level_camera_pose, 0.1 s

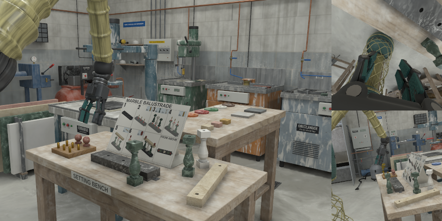R -305 275 1236, -19 90 -39, 89 -2 -46, 60. Base. Camera 1271, 0 19 98, 100 -1 0
R424569559481590461589498454060 B500500500

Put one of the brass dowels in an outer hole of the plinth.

R413570566485590459591496458060
